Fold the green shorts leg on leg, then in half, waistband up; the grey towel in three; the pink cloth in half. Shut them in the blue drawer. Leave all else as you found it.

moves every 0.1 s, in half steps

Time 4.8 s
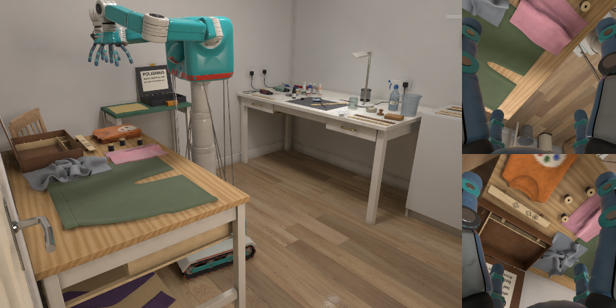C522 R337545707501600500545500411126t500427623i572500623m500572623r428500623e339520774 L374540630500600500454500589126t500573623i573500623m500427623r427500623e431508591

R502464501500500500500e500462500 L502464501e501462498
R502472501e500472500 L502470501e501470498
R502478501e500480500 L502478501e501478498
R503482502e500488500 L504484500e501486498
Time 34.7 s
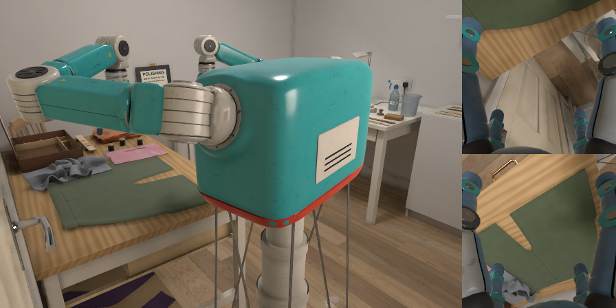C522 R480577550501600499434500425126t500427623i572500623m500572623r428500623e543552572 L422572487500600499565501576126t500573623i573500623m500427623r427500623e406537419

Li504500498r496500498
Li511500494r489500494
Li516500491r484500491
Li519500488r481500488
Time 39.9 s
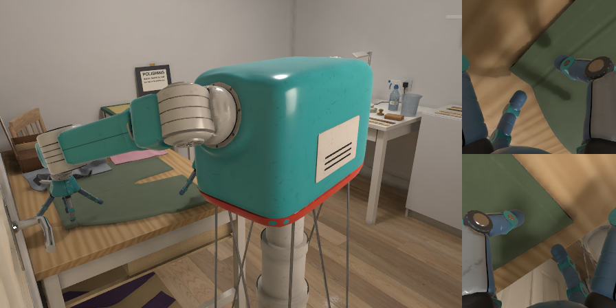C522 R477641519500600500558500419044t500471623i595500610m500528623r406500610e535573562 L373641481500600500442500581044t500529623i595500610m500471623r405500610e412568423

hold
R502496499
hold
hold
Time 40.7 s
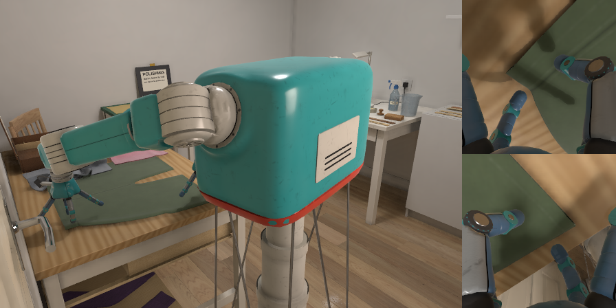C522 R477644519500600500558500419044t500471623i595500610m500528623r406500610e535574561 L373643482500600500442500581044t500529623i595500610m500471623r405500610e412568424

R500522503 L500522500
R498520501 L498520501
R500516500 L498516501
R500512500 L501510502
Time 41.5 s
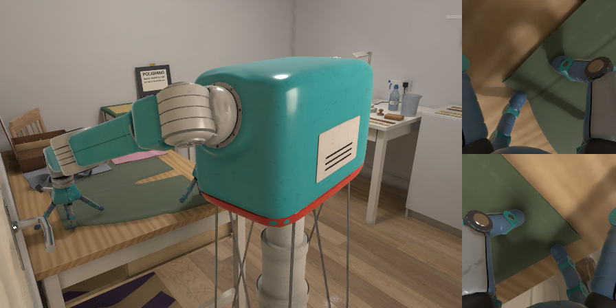C522 R477649520500600500558500419044t500471623i595500610m500528623r406500610e535577560 L372648482500600500442500581043t500528623i595500610m500471623r405500610e415571428

R500500500
R498504501 Lt500502501
hold
Lt500503501
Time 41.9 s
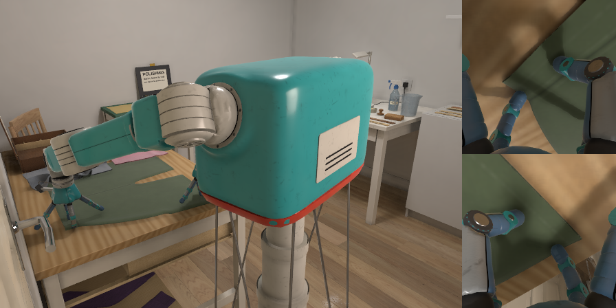C522 R477649520500600500558500419043t500472623i595500610m500528623r406500610e535577560 L372648482500600500442500581043t500528623i595500610m500471623r405500610e415571429

hold
Lm500501501
Rt500503500m500497500r498500498 Lt500498501m500504501
R500502500t500504500m500496500 L502504499t500496500
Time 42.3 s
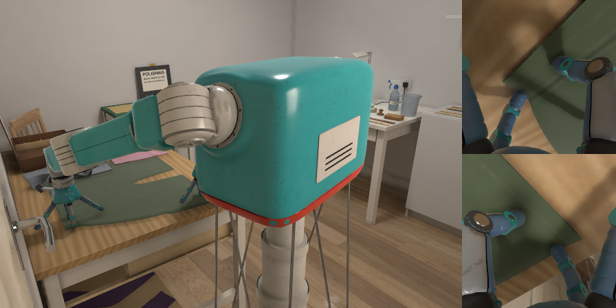C522 R477649520500600500558500419042t500473623i595500610m500527623r406500610e535577560 L372647482500600500442500581042t500527623i595500610m500472623r405500610e415571428

Lm500505500
Rt500504500m500496500 Lt500495500m500506500
Rt500504500m500496500 Lt500495500m500506500
Rt500504500 Lt500495500m500505500
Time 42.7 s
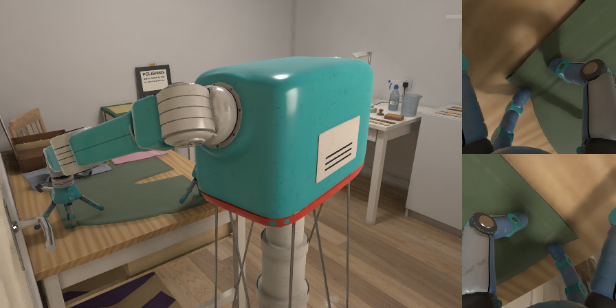C522 R476649520499600500558501419034t500476623i595500610m500523622r406500611e535577560 L372647483500600501442499581033t500523623i595500610m500477623r405500610e415571429

Rt500505500m500496501 Lt500495500m500505500
R503502500499500498500 Lt500494500m500506500
Rt500505500m500496501 Lt500500499
Rt500505500m500495500 Lt500501500m500506500
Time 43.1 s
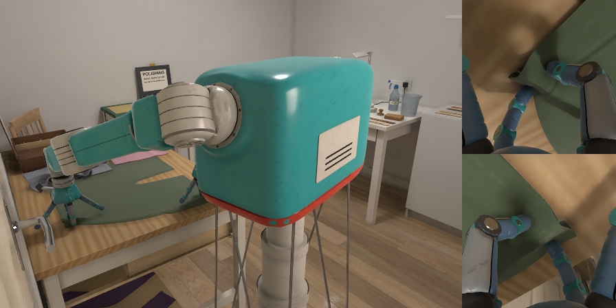C522 R476649520500600500558500419027t500480623i595500610m500520623r406500611e535577560 L372647483500600501442499581025t500521623i595500610m500482623r405500610e415571429

Rt500505500m500495500 Lm500506500r499500499
Rt500506500m500495500 Lm500505500
Rt500506500m500495500 Lm500505500
Rt500501500m500495500 Lm500505500
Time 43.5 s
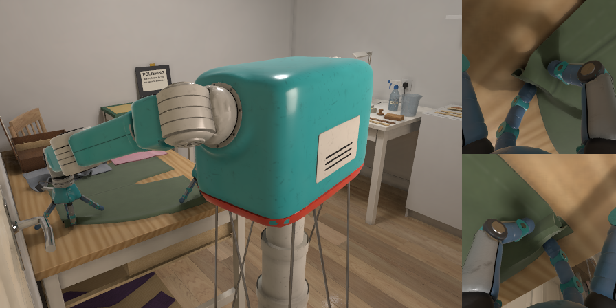C522 R476649520499600500558500419016t500485624i595500610m500515623r406500611e535577560 L372647483500600501442499581020t500521623i595500610m500488623r406500610e415571429

Rm500495500 Lm500505500
Rm500495500 Lm500505500
Rm500495500 Lm500505500r498500498
Rm500494500 Lm500505500
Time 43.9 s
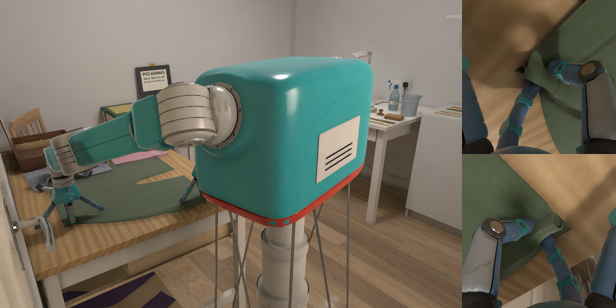C522 R476649520500600500558500419013t500484624i595500610m500510624r406500611e535577560 L372647483500600501442499581015t500521623i595500610m500493623r406500610e415571429

Rm500494500 Lm500506500
Rm500494499 Lm500507502
R501504502t500505498i501500499m500495497r498500498 Lm500507501
Rt500510496i499500501m500490494r500500499 Lt500497499m500506499
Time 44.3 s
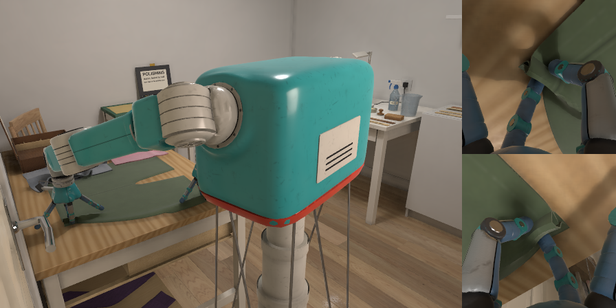C522 R477649520500600500558500419011t500483624i595500610m500507623r406500611e535577560 L372647482500600500442500581009t500522624i595500610m500500625r406500611e415571428

Rt500514494i496500503m500484490r503500502 Lt500491497i499500500m500509493r499500499
Rt500520489i495500504m500476482r503500503 L500506497t500484493i498500502m500518485r501500501
R504500499t500526483i495500504m500467471r503500502 L502502496t500477487i496500503m500528474r503500503
R503498498i495500504m500472474r503500502 Lt500476485i495500504m500530470r505500504
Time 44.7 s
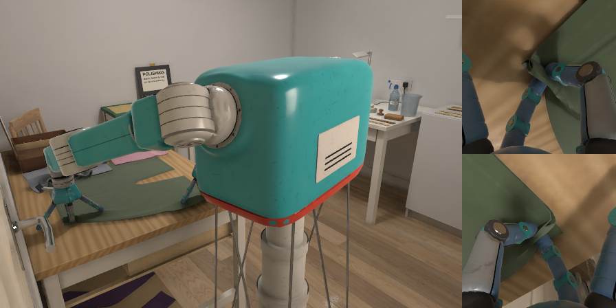C522 R476649520500600500558500419000t500488622i590500614m500502621r411500615e535577560 L372648483500600501442499581002t500518622i591500613m500503622r408500613e415571428

R502496499i494500504r503500502 L502498496i495500504r506500504
R502496499r506500504 Li495500504r505500504
R502494499 L500496497r505500503
R503492498i496500502r505500503 L500494497i497500502r505500503
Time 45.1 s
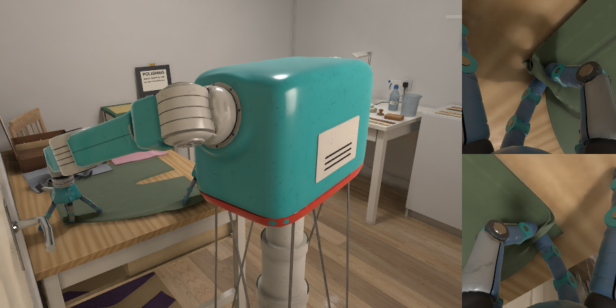C522 R476649520500600500558500419000t500488622i584500618m500502621r416500618e535577560 L372647483500600500442500581002t500518622i586500617m500503622r415500617e415571428

R502492499i495500503 L500492497r503500502
R502490499i495500503 L502490496r504500502
R503488498i496500502r503500501 L502486496i499500501r504500502
R505484496 L504484495i498500501r503500502
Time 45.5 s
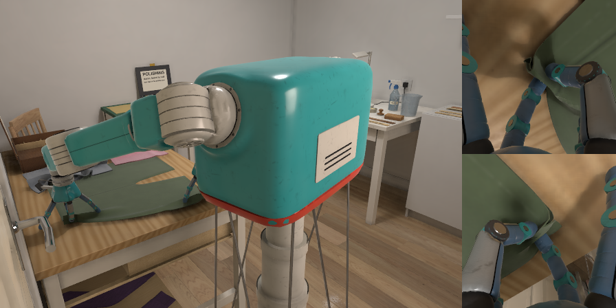C522 R477647520500600500558500419000t500488622i579500621m500502621r420500620e535576560 L373646482500600500442500581002t500518622i585500618m500503622r419500620e414570427

R506482495r503500501 L504482495i499500501r503500502
R506480495i498500501r504500502 L505480494
R507478493i498500501r504500502 L505478494i502500498r501500500
R507474493 L507476493r499500499
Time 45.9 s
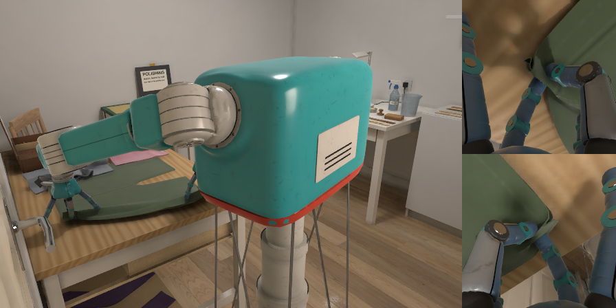C522 R478643519500600500558500419000t500488622i577500621m500502621r423500621e535575561 L374642481500600500442500581002t500518622i582500619m500503622r421500621e412568423

R508474494 L507474493r499500499
R506482498i499500500 L505482494r502500501
R503492498
Ri499500500 L502496499
hold
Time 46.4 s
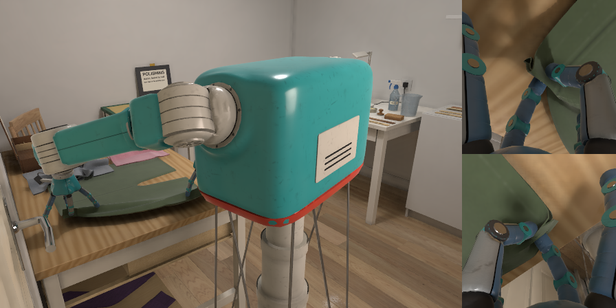C522 R478641519500600500558500419000t500488622i575500622m500502621r424500622e535573562 L374639480500600500442500581002t500518622i580500620m500503622r422500621e410567420

hold
hold
hold
B498500500
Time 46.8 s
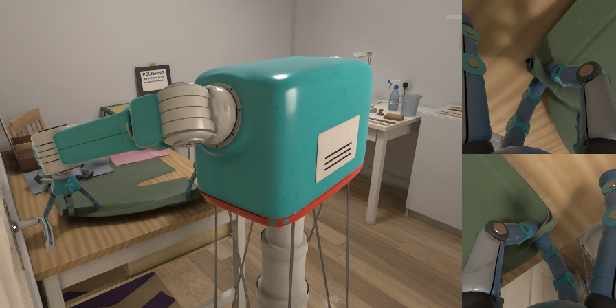C522 R478641519500600500558500419000t500488622i575500622m500502621r424500622e535573562 L374639480500600500442500581002t500518622i580500620m500503622r423500621e410567420

B489500500
B475500500
B462500500
B451500501
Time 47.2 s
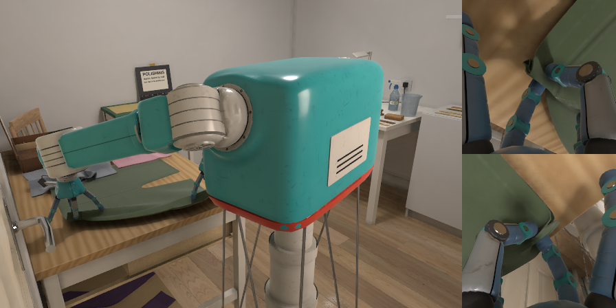C522 R486641512500600500558500419000t500488622i575500622m500502621r424500622e543573555 L382640474500600500442500581002t500518622i580500620m500503622r423500621e418566413

B445500501
B446500501
B451500501
B460500501
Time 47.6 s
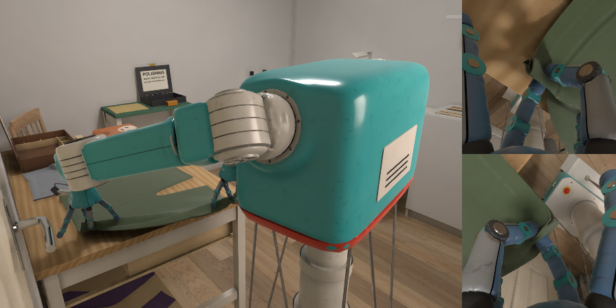C522 R503641497500600500558500419000t500488622i575500622m500502621r424500622e559573540 L399639459500600500442500581002t500518622i580500620m500503622r423500621e434567399

B474500501
hold
hold
hold
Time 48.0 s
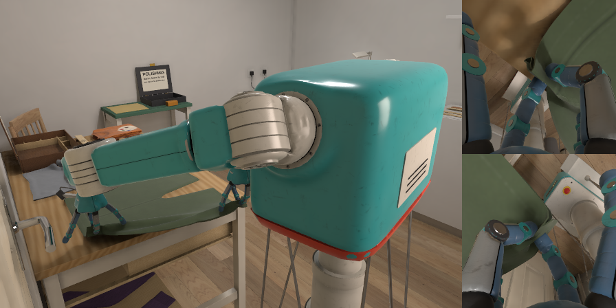C522 R507641493500600500558500419000t500489622i575500622m500502621r424500622e564573536 L403640455500600500442500581002t500518622i580500620m500503622r423500621e439567394

hold
hold
hold
hold
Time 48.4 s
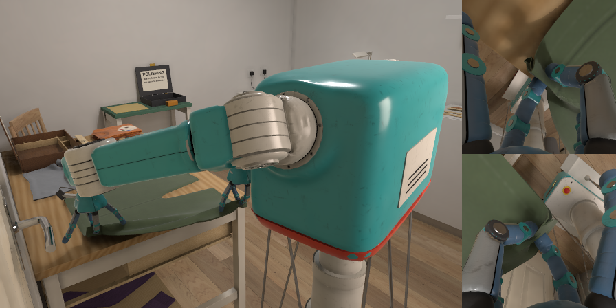C522 R507641493500600500558500419000t500489622i575500622m500502621r424500622e564573536 L403639454500600500442500581002t500518622i580500620m500503622r423500621e439567394

hold
hold
hold
hold
